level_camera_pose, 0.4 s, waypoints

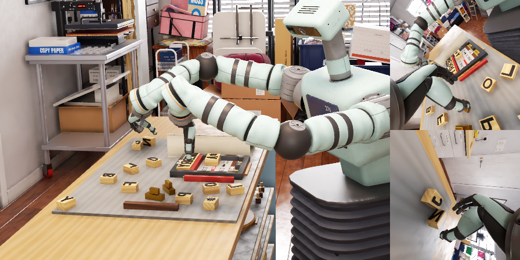R -181 556 2081, 42 74 53, -79 1 61, 54, tips 13 6 105, 18 73 106, 3 73 105. L -31 495 1616, 0 100 0, -4 0 -100, 53, tips 13 -6 105, 18 -72 105, 4 -72 105. Base. Camera 617, -1 26 97, 100 3 0
R455639770542574553421501561054t500500500i500500500m500500500 L492624654500600500496500400053t500500500i500500500m500500500 B500500500

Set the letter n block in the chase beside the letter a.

R455642770540575553420500560054i500499500m500499500 Lm500499500
